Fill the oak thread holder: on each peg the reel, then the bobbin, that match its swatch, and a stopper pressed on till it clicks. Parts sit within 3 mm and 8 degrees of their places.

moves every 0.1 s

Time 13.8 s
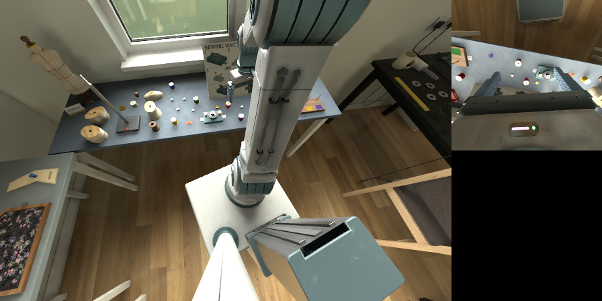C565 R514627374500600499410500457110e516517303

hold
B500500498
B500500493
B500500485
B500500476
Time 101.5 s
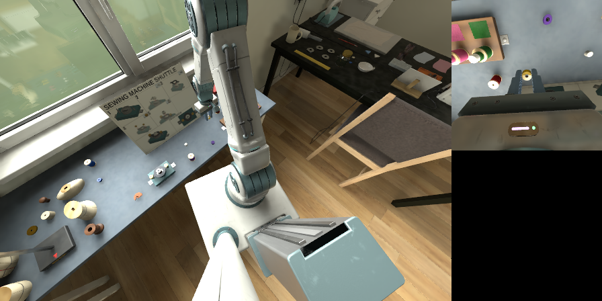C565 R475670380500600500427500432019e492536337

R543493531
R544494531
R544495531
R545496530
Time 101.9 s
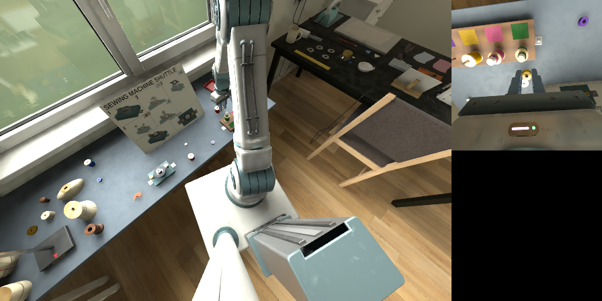C565 R493667393499600500427499432019e504537342

R545497530
R545499529501500499500
R544501527
R539502523
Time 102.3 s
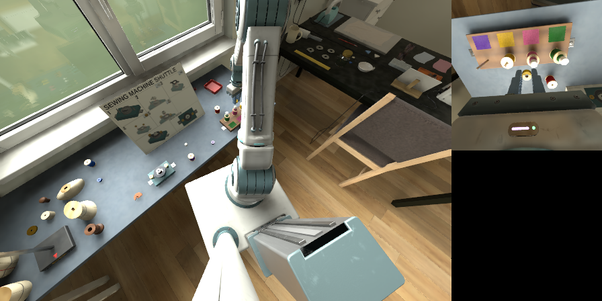C565 R510667404500600500427500432019e514541348

R532503517
R523502512
R514502507
R507501503
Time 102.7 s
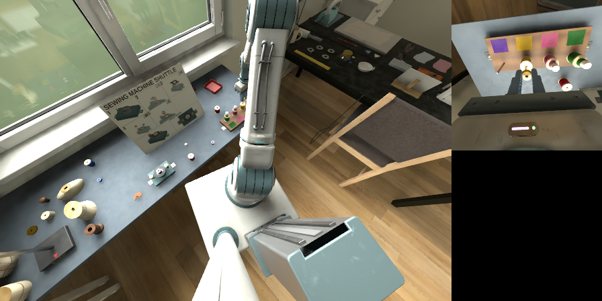C565 R521668410500600500427500432019e520544351

R502500501
hold
hold
hold
R500503499
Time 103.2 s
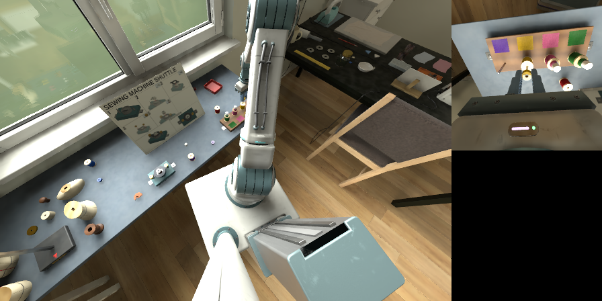C565 R521668411500600500427500432019e520544351

R500505499
R500506499
R500505500
R500505500
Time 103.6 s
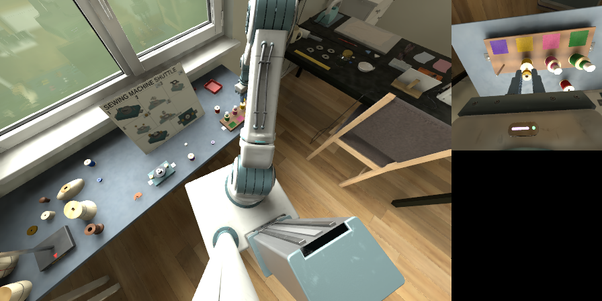C565 R521670410500600500427500432019e520545352

R500506500
R500506500
R500506500
R500506499
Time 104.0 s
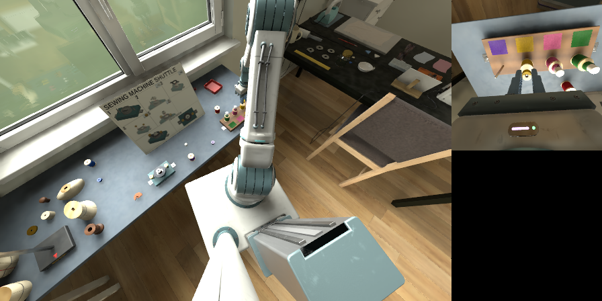C565 R521673410500600501427501432019e520547353

R500506499
R500506499
R500506499
R500506499
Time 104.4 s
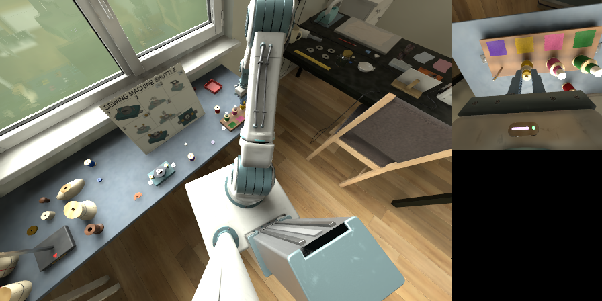C565 R521675410500600501427501432019e520548355

R500505499
R500503499
hold
hold
R500501499499500500519
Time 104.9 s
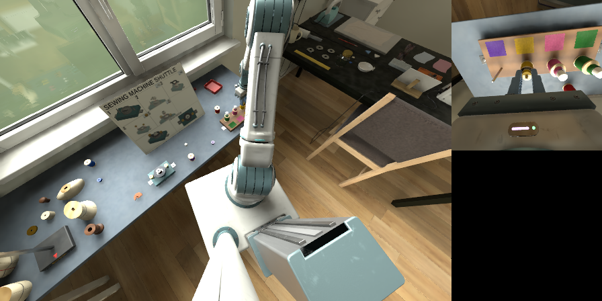C565 R521676410500600501427501432019e520549355

hold
hold
hold
R500497500
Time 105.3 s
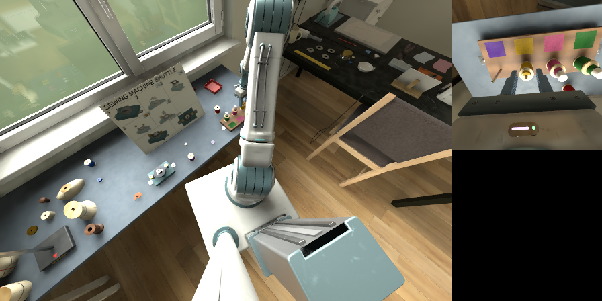C565 R521677410500600500427500432038e520549356

R498485499
R493474496
R478474488
R464482480
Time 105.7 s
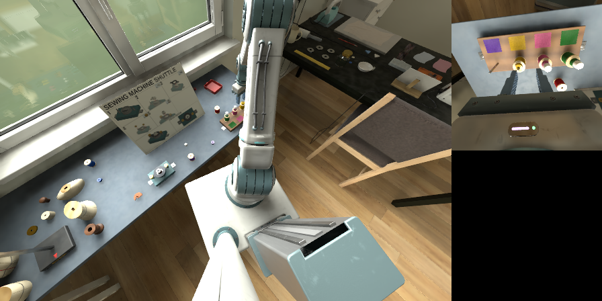C565 R515668406500600500427500432038e518543350

R457491475e473485483
R456498473
R456502472
R456504472
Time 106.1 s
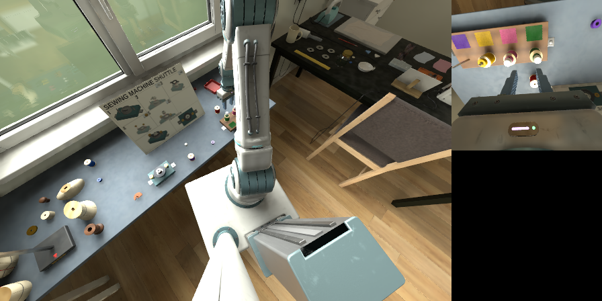C565 R496667394501600500427500432038e507538343

R456505471
R457505470
R458506469
R459507469500500501500
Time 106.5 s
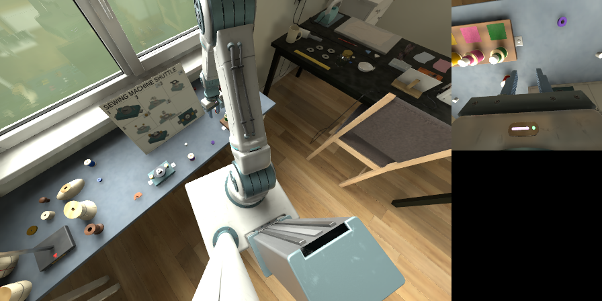C565 R480669383501600500427501432038e496536338

R459508468
R460508467
R460509466
R461509466
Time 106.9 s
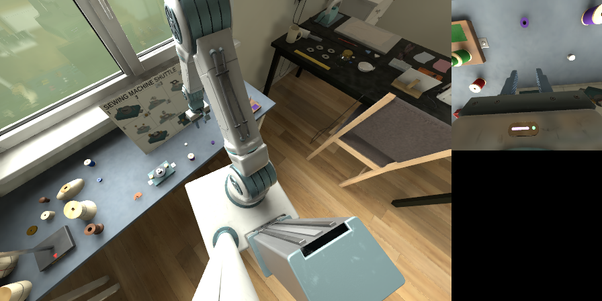C565 R461673367500600500427500432038e484536333

R462510466
R463510466
R466509469
R471508473
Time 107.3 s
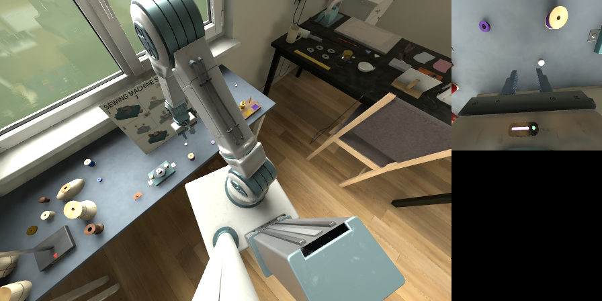C565 R446677353500600500427501432038e472538326

R479506480
R486504487
R493502494
hold
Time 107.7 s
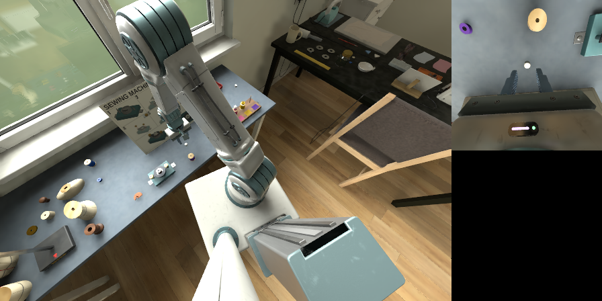C565 R441679348500600500427501432038e467540323

R500500500
hold
R500502500
R500511500
R500521499
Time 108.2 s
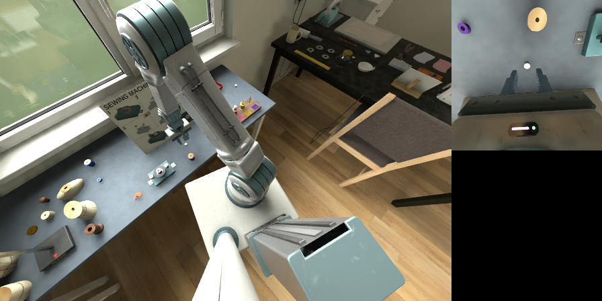C565 R441680348500600500427500432038e466541324

R500525499
R501523499
R501517500
R500511500
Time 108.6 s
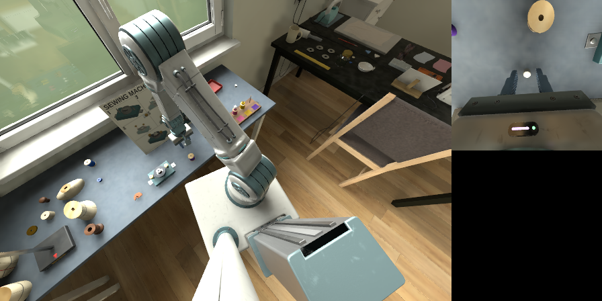C565 R441690347500600500427500432038e461548328

hold
hold
R500500500500500500469
hold
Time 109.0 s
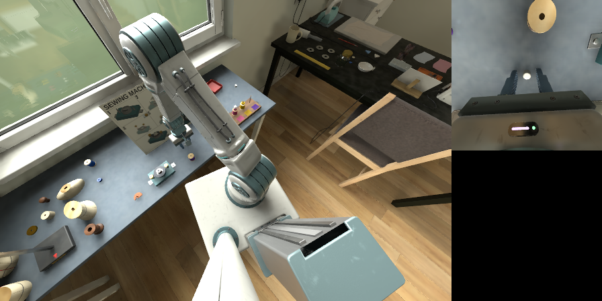C565 R441691347500600500427500432038e460549329

hold
hold
R501498500
R503486502
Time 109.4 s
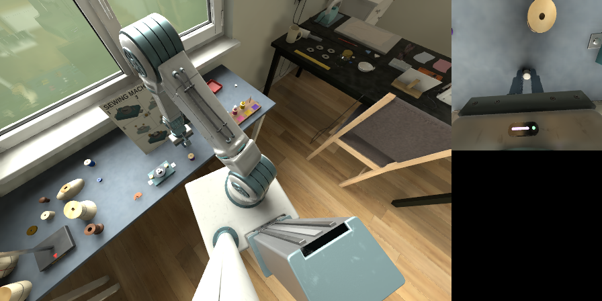C565 R441691347500600500427500432015e461549329

R507474506
R520470515
R532472524
R538478530
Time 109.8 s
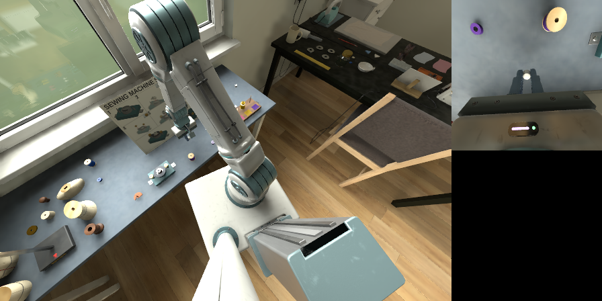C565 R449679354500600500427500432015e472540328

R541483531
R542486532
R542486533
R542487532
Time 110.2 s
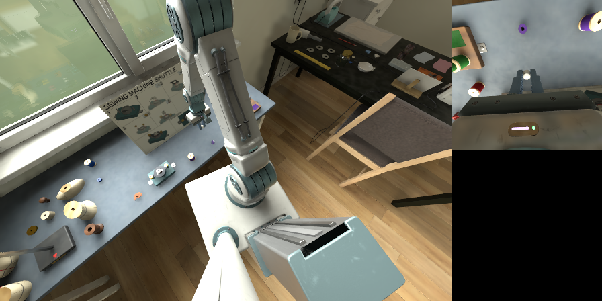C565 R466673367500600500427500432015e487536334

R542488532
R543489532
R543490533
R543492533
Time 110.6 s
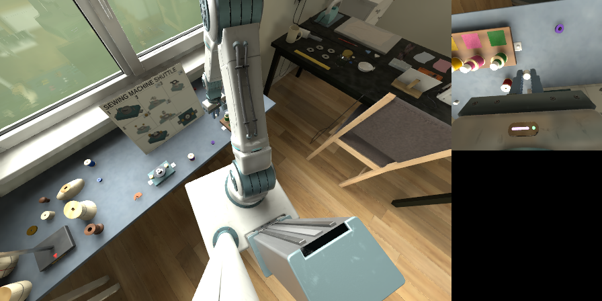C565 R484668382500600500427500432015e500535338

R543493532
R543495532
R542496532
R542499532
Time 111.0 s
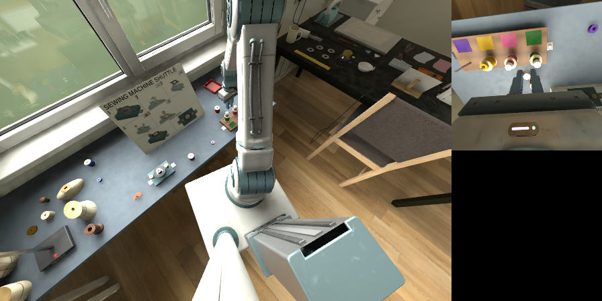C565 R500666394500600500427499432015e511537343

R541501531
R536504528
R529505522
R520505515e505509509
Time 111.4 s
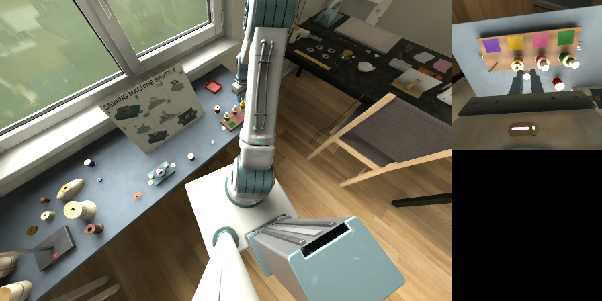C565 R518667408499600500427499432015e519543349

R513503510e501506506
R505501505e501503503
Re501500501
hold
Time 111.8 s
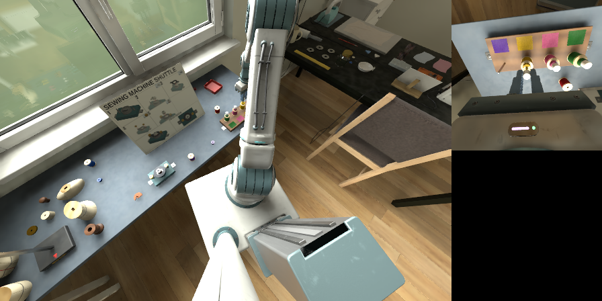C565 R521668411500600500427500432015e520544351

hold
R500501500
hold
R500501500
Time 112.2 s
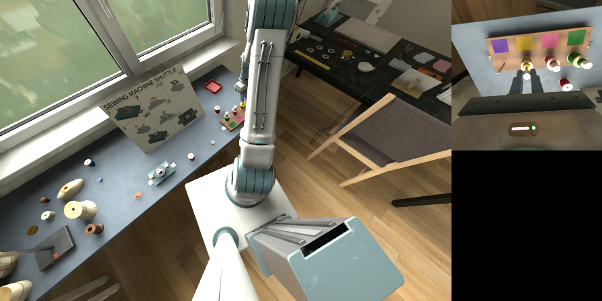C565 R521668411500600500427500432015e520545351

R500503500
R500505500
R501505500
R501505500
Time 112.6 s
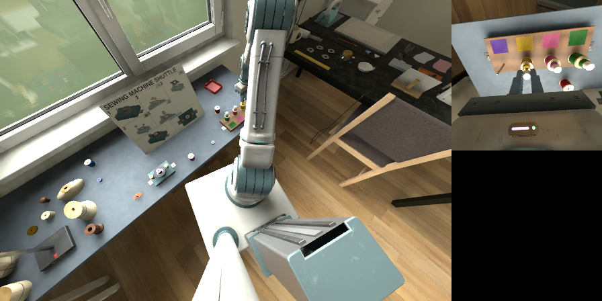C565 R521670411500600500427500432015e520546352

R500505500
R500505500
R500505500
R500504500
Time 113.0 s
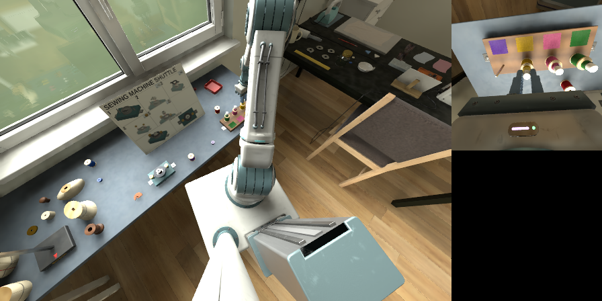C565 R521672411500600500427500432015e520547353

hold
hold
hold
R500503500
R500507499
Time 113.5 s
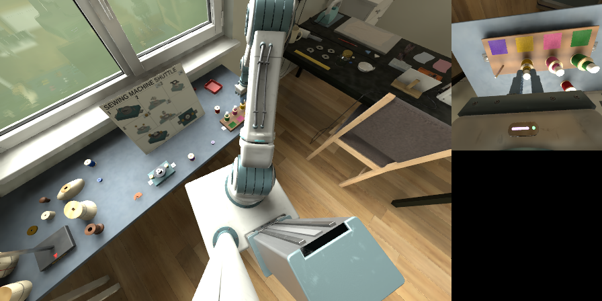C565 R521673411500600500427500432015e520547354

R500508499500500499500
R500510499
R500512499
R501512499
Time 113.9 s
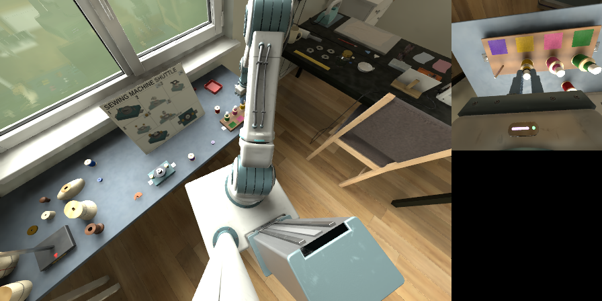C565 R521674411500600501427501432015e520548355

R501513499
hold
hold
R501506499
R501500499
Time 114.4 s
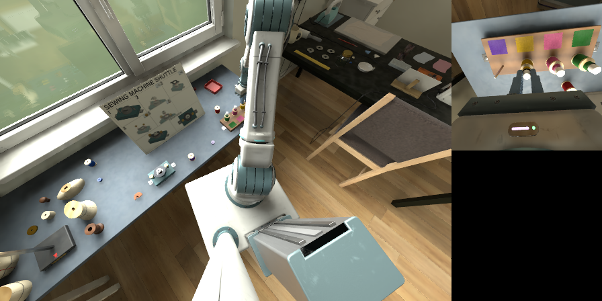C565 R521673411500600500427500432015e520548354

R501499499
hold
hold
R500500500
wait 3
R500500500500500500537
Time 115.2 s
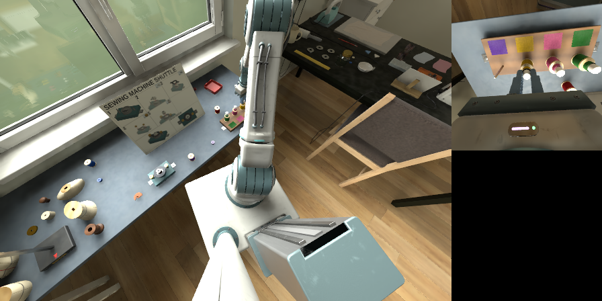C565 R521673411500600500427500432015e520548354

hold
hold
hold
R499495498
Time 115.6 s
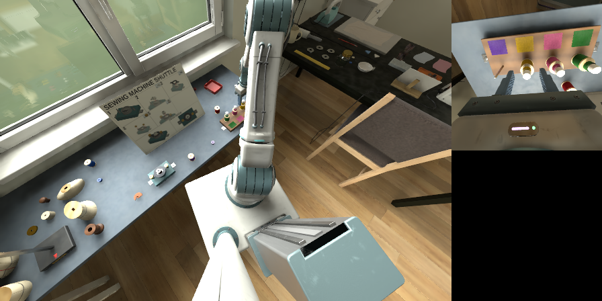C565 R521673411500600500427500432052e520548354

R496482494
R488475485
R476480473
R468491463
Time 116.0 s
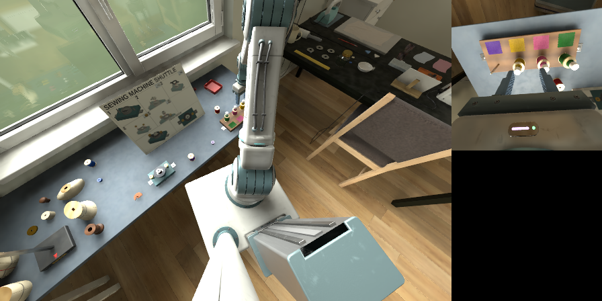C565 R516666404500600500427500432052e516540347

R465499459
R464503459
R464504459
R464505459
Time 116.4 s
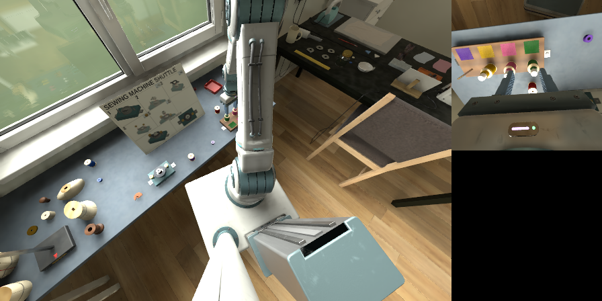C565 R501666386501600500427501432052e508534338

R465506459
R465507459
R465507459
R465507459
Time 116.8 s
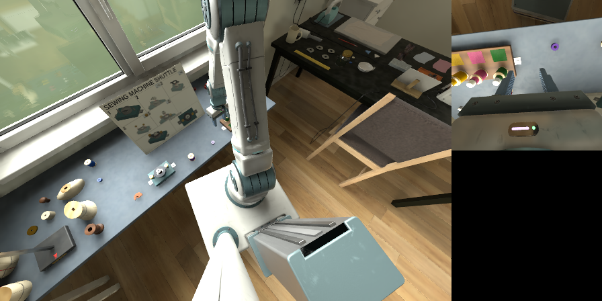C565 R486669368501600500427501432052e498531332

R465508459
R464509459500500501500
R464510459
R465510459
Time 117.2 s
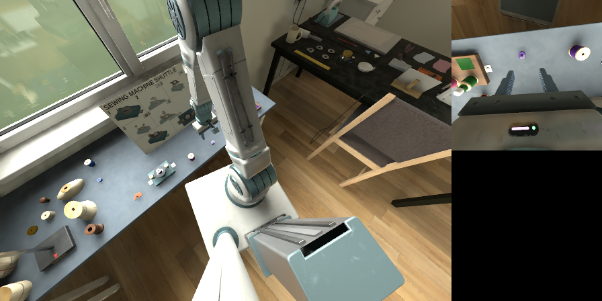C565 R471672350500600501427501432052e486531325

R465510459
R466511461
R469510464
R474508470
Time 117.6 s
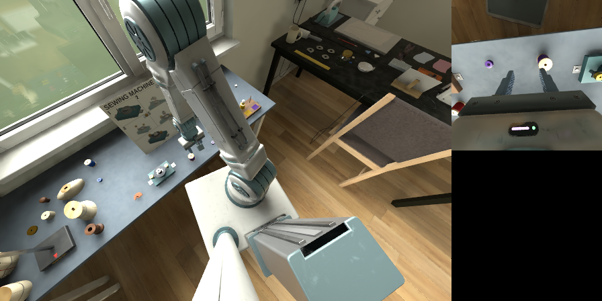C565 R457677333501600501427501432052e472533317

R482506478499500501500
R489504487
R495502495
hold
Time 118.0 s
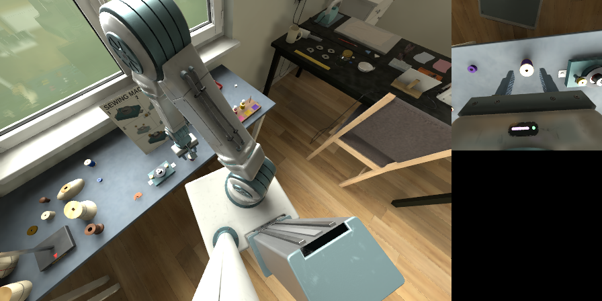C565 R451679327500600500426500432052e468535314

hold
hold
R501511500
R501522499
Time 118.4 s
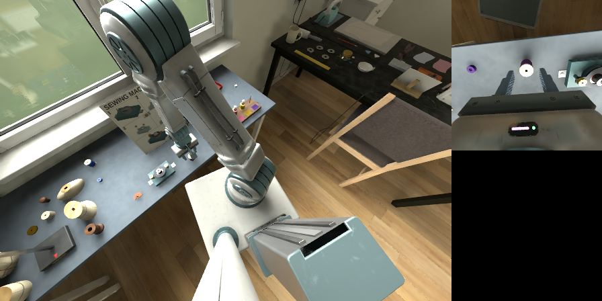C565 R451681327500600500427500432052e466536316

R501522500
R500515500
hold
R500502500
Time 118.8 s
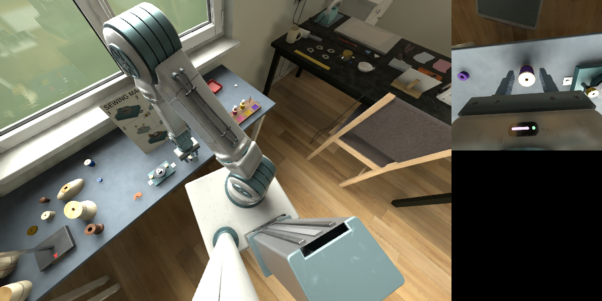C565 R452687327500600500427500432052e462542320

hold
R501500500500500500467
hold
hold
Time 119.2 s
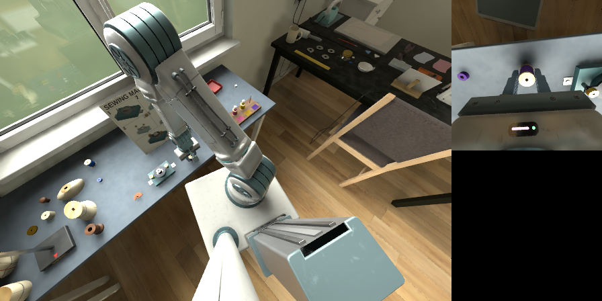C565 R452688327500600500427500432032e462542320

hold
R503494504
R508485510
R516478519
